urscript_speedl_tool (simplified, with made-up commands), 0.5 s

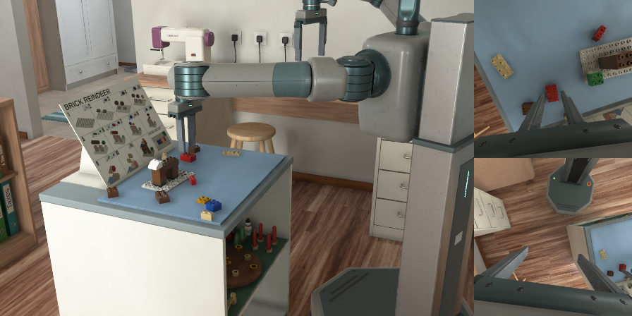R 269 355 1971, 0 100 0, -72 0 -70, 128. L -185 624 1726, 0 100 -1, -57 -1 -82, 41. Camera 685, -1 36 93, 100 2 0

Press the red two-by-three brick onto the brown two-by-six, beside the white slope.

right: speedl(in_tool([0.001, 0.000, 0.000, 0.00, 0.00, 0.00]), a=5)
right: rq_move(0)
left: speedl(in_tool([-0.001, -0.002, 0.007, 0.01, 0.00, -0.01]), a=5)
left: rq_move(173)
